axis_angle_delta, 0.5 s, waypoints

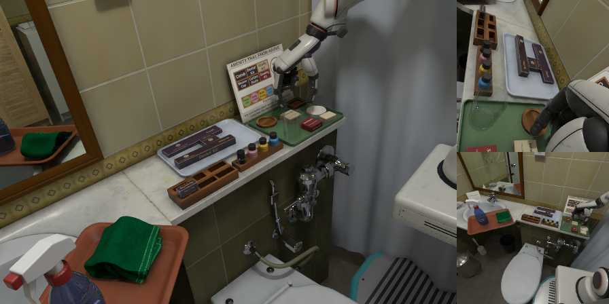R 560 44 77, -10 0 -100, 66 74 -7, 37, tips 22 26 177, 22 107 178, 9 62 106, -14 57 94, -30 55 84. Base. Camera -34 878 577, 63 -55 -55, -71 -69 -12

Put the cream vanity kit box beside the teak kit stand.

position: 0.8 -1.0 0.6; rotation: 0.17 0.12 -0.98 32.8; gripper: 3.8; index: 0.0 0.0 0.0; middle: 0.0 0.0 -0.1; ring: 0.0 0.0 0.0; little: 0.0 0.0 0.0
base: 0.0 0.0 0.0
